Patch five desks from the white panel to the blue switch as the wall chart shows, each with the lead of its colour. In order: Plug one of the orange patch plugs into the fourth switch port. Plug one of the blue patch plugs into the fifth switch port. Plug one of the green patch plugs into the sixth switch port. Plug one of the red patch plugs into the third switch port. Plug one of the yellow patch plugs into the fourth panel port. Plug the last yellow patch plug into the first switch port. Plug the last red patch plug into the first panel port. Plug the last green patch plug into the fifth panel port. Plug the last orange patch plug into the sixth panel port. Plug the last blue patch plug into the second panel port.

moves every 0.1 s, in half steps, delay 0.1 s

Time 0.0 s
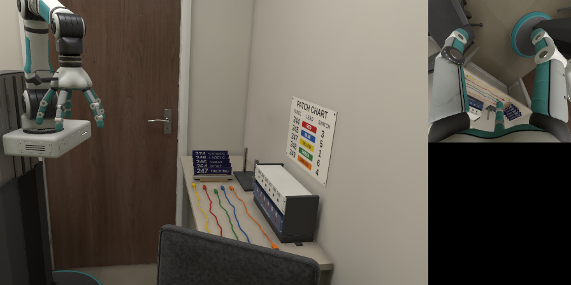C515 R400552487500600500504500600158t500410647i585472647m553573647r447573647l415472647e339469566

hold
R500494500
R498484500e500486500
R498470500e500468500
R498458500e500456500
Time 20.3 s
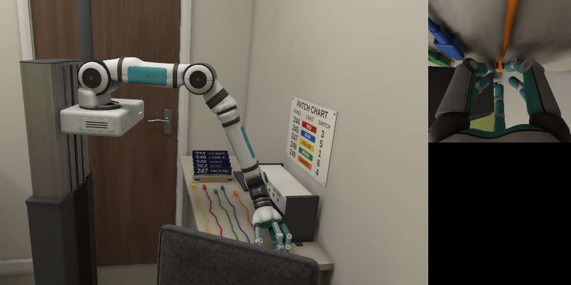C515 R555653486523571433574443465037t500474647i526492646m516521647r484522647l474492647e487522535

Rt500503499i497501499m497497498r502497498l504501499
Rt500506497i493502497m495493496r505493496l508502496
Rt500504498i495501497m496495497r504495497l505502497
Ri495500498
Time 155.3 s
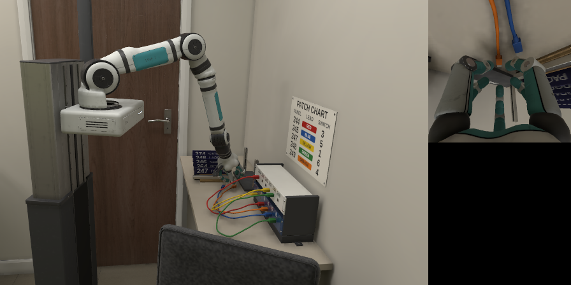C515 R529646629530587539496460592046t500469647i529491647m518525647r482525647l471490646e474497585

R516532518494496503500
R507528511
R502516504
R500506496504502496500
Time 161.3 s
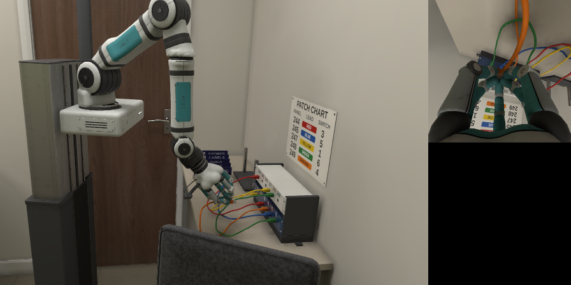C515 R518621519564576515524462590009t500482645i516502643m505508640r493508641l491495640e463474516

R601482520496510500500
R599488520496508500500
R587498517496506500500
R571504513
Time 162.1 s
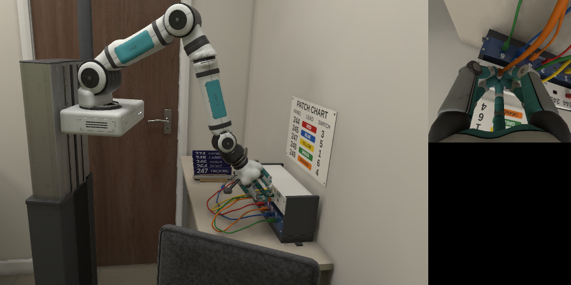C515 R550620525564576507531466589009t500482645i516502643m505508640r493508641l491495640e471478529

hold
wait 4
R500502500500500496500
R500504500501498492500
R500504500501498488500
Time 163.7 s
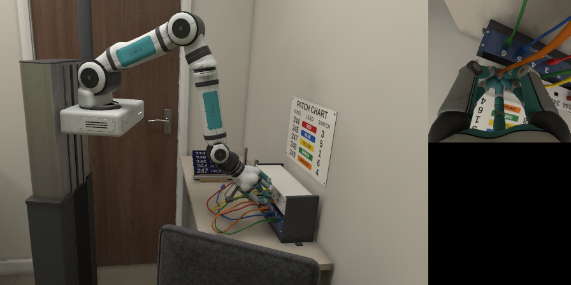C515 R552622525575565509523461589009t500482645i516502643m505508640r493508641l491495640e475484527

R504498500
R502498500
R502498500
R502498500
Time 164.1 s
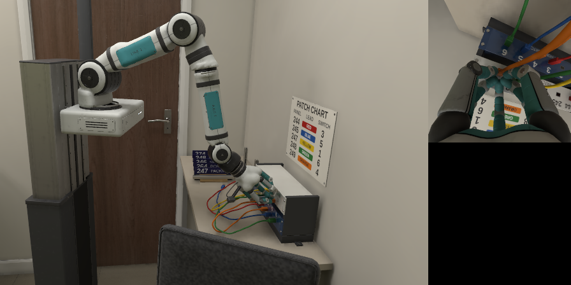C515 R553622526575565509522461589009t500482645i516502643m505508640r493508641l491495640e475485527

hold
hold
hold
R504498500
R506498501
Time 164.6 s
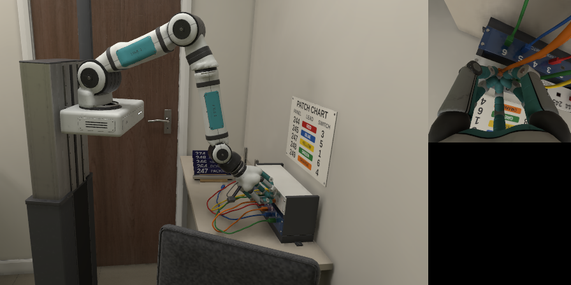C515 R554622526575565509523461589009t500482645i516502643m505508640r493508641l491495640e475485528

hold
hold
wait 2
R504498498498498498500t500515492i478500487m492489492r509489491l512506492
R506498499498496496500t500523485i468503476m486481482r515481481l522509482
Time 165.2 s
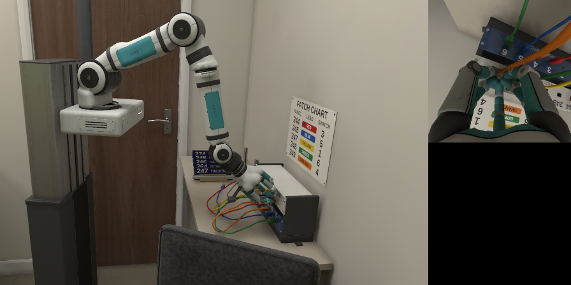C515 R554623526575566509523461589009t500482645i516502643m505508640r493508641l491495640e475485528

R508498499499496494500t500524484i468503475m486480481r515480480l521509482
R508500499499496494500t500524484i468502476m486479480r516481480l514509488
Rm487477479r514486484l503507498
Ri470500477m487476479r510491490l493503509
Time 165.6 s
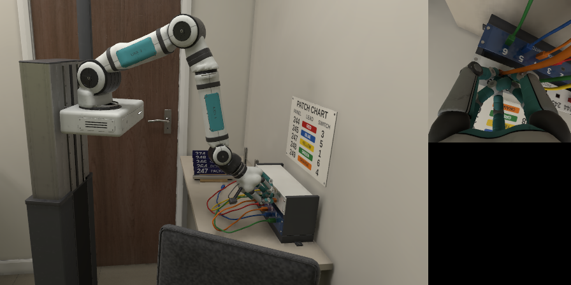C515 R555623526576564511519462591003t500485644i513506641m502510641r498497634l514501622e476486527

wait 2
R512498497500500498500t500523484i469500476m487476478r510491488l494502507
R516498498500498496500
R518498500
R522498500
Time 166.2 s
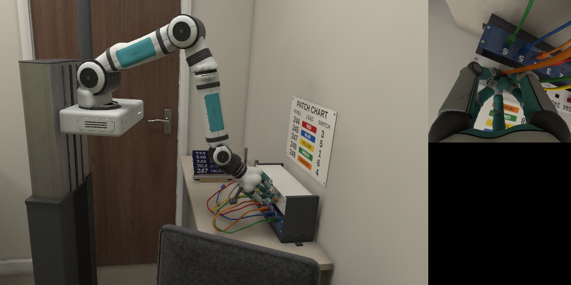C515 R555623526577563512518462591003t500485644i512506642m502510641r499497634l514501623e476487527

R524498500
R524496500
R526496501
R528498501
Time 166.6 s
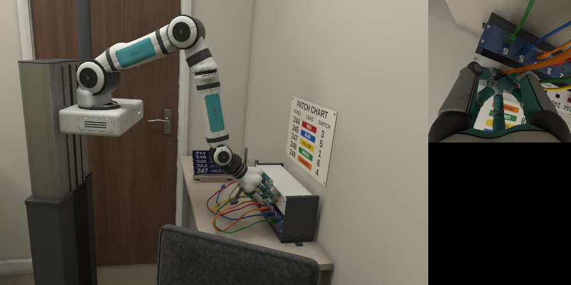C515 R555623526576563512518462591003t500485644i512506642m502510641r499497634l514501623e476487527

R520498500
hold
hold
R516498500t500520487i474503480m489479481r508494492l491500510
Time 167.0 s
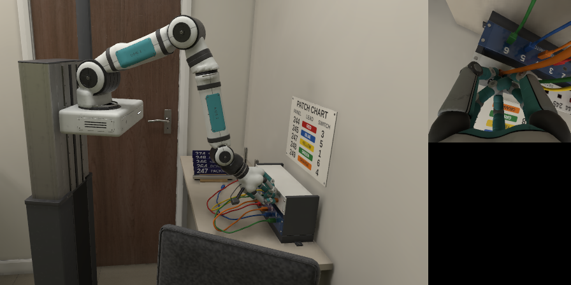C515 R556623526577563512517462591003t500484644i512506641m501510641r499497634l514501623e476487527

R514498499t500507495i490498493m499492494r499507503l478496517
R512498499t500491502i510492503m511509504r487522511l463490523
R510498501t500485503i519489505m516516506r484527512l463490523
Rt500482504i520486505r488522508l464491518
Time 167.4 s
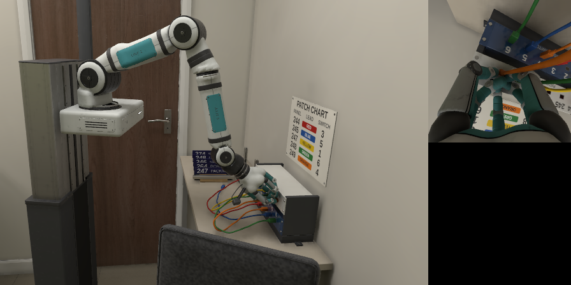C515 R558623526577563512517462591012t500482644i516505642m504513642r491506641l500497634e476487527

R502498500t500489502i518487504m510509503r489521506
R502496500t500497500i512489502m506504501r488521507l487498503
R502492502t500501500i500494501m507502501r487521507l488499503
R500488502i495498500m507502501r486520507l488499503
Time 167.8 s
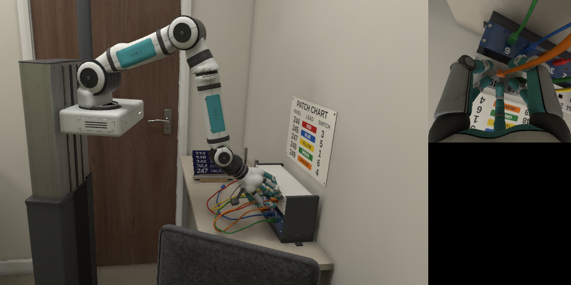C515 R556623525577562512517461591038t500468646i536491647m514524646r489517642l477491645e476487526

R498486502m507502501r485520507l489500503
R492480499i496501499r484519506l491500502
R484474498i498501500r484517506l493501502
R464466498500498502500m499500500r485514505l499500500
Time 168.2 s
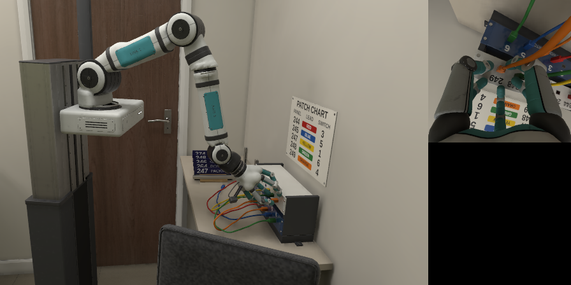C515 R554620525577562512517461591050t500469647i531490647m521526647r482529647l466490647e475485526

R437464504502494504500m498499500r500497500l504500499
R420464520503488506500m497499500r508489498l506500499
R417474542505482509500r510487497
R429486567505478511500
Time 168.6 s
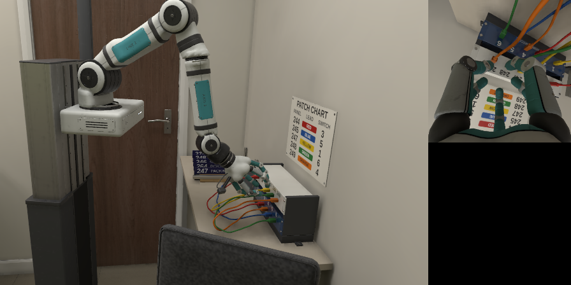C515 R541613528574565517513461591051t500469647i530490647m519525647r477531648l469490647e469476526

R443496585505478513500
R456500594503476514500
R464500597503476514500
R468500599503476512500
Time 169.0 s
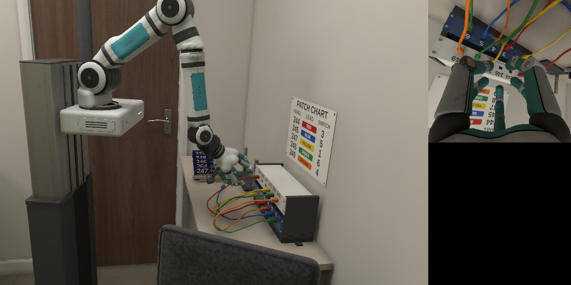C515 R530612547564570530502459591046t500469647i529491647m518525647r481525647l471490647e465470531

R470500600503476512500
R472502600501476512500
R474508598501478514500
R476514598501478514500
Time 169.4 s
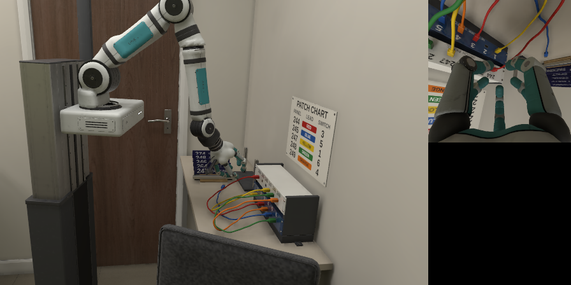C515 R523613568552576540490458590046t500469647i529491647m518525647r482525647l471490647e465467542

R478518598499476512500
R478524596497476512500
R481530595497476514500
R481536593497478514500
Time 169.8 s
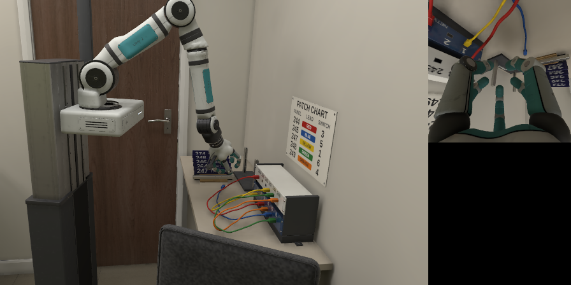C515 R519618590537581546479459589046t500469647i529491647m518525647r482525647l471490647e466469555

R483540591497478512500
R485542589497478512500
R486544583495478510500
R490548565495482508500
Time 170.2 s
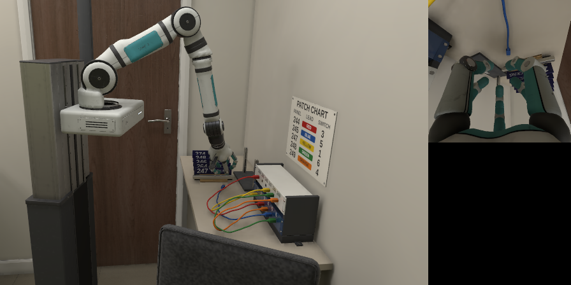C515 R515627610521585548469459586046t500469647i529491647m518525647r482525647l471490647e470477568

R493548548497488506500
R497540526
R499530510500498500500
R500516502
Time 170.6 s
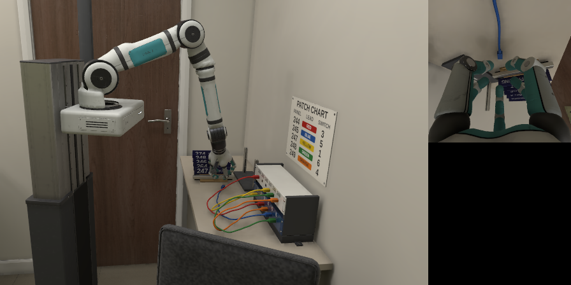C515 R514637619515587548464460584046t500469647i529491647m518525647r482525647l471490647e473486576

hold
hold
hold
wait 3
R498510504508498499500
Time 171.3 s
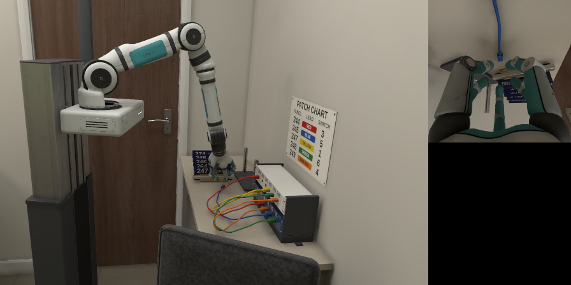C515 R514639619515587548464460584046t500469647i529491647m518525647r482525647l471490647e474488576

R499520510517498496500
R503530514523498494500
R506532517525498492500
R504536517525498492500
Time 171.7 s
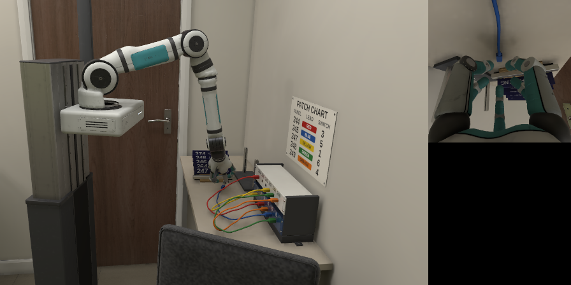C515 R515644622516580558461451578046t500469647i529491647m518525647r482525647l471490647e477494576

R504536519521498492500
R502534516515500495500
R501526514t500502500i498501500m499499500r501498500l502501500
R499514508t500505500i495502500m497496500r503496500l505502500
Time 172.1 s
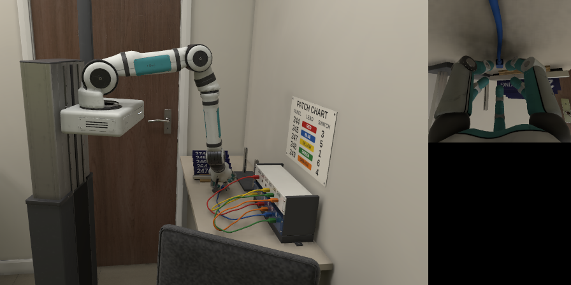C515 R516651626519571568459443571046t500469647i529491647m518525647r482525647l471490647e481507575

R500504502t500505500i495502500r503496500l505502500
R498502498t500505500i494502500m497496500r503496500l505502500
Rt500502499i497501499m498498499r502497499l503501499
R498500498t500506497i492502496m495493496r505493496l508503496
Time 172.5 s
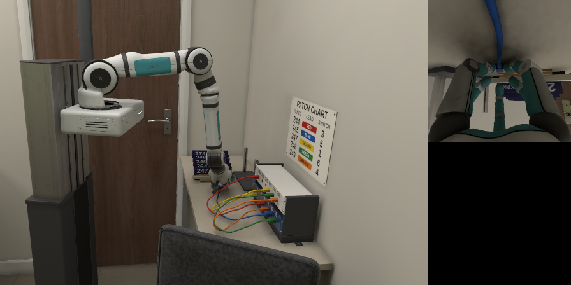C515 R516653627519571568459443571036t500475647i524493647m515521647r485521647l476492647e481509576

Rt500510495i486504493m492489493r509488493l514504493
Rt500512495i484504492m491487492r510487492l516505492
Rt500509496m494491495r507491495l511503495
Rt500508497
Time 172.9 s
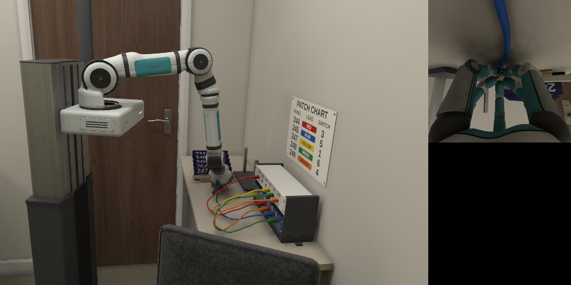C515 R516653627519571568459443571013t500481644i517500643m507510640r493510640l489496640e481510576

Ri489498496
R498496498m498497499l502502499
R496478498t500507497r502497499
R492454495500502498500
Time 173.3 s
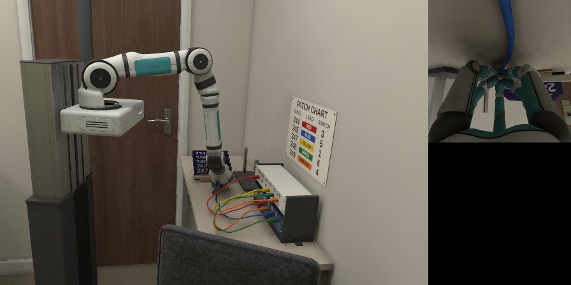C515 R516653627519571568459443571011t500481644i517501643m507509640r494509640l491496640e481510576

R472440479498508498500t500508497i488497495m497497499l503502499
R446440460498514498500
R427454443498518496500
R421474430496520496500
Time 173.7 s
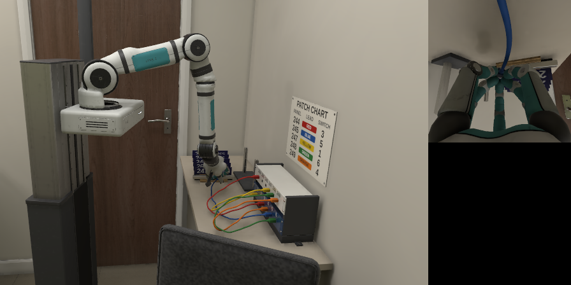C515 R509641621525571566463444575010t500482645i517502643m506509641r493508641l492496640e478497575

R424486420496522496500
R434488411496522496500
R445488404494522495500
R454490399494522495500
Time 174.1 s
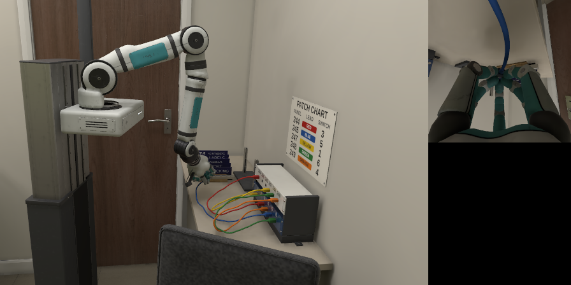C515 R495638603537572558474448581010t500482645i517502643m506509641r493508641l492496640e478491569

R464490394494522497500
R477488391494524497500
R491484393494524497500
R499484393494522497500
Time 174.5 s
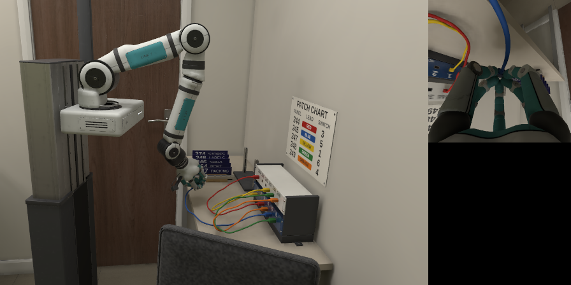C515 R489636581548574548487452587010t500482645i517502643m506508641r493508641l492495640e480490554

R513480393494522497500
R522478396494522497500
R543470414494522497500
R562460438494522499500
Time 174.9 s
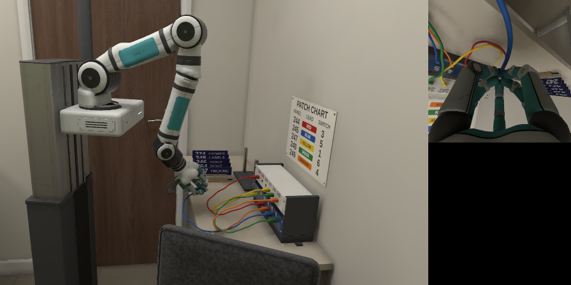C515 R493632558556574537501455589010t500482645i517502643m506508641r493508641l492495640e477486533

R580452480492524499500
R589452519492524499500
R590456545494524499500
R591462551494524499500
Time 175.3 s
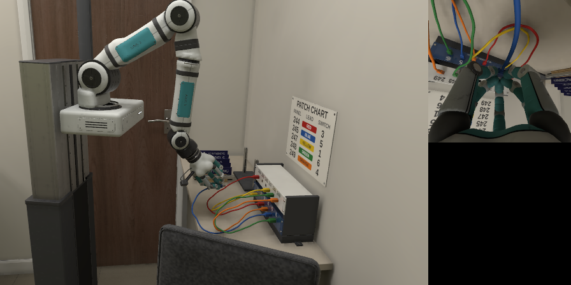C515 R511622556561575523515460590010t500482645i517502643m506508641r493508641l492495640e471475539

R594472549494522499500
R594486545494520501500
R587498537496516502500
R576506526496512500500
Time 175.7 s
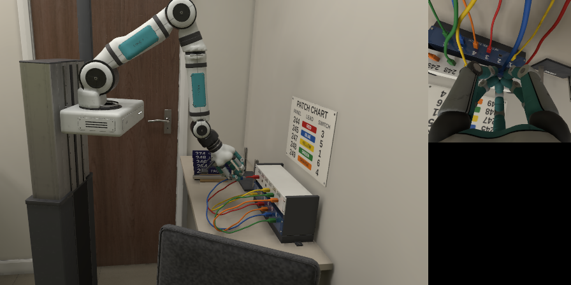C515 R531618566564576510530463588010t500482645i517502643m506508641r493508641l492495640e468471555

R557508514
R538508506500504500500
R520504500500502500500
R508500499
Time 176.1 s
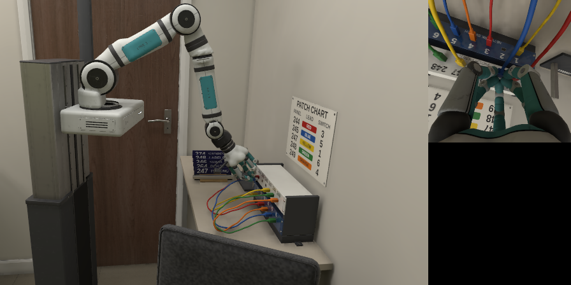C515 R542620569564577506534464587010t500482645i517502643m506508641r493508641l492495640e470475559

hold
hold
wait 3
R504502500498502498500
R508506503494504497500
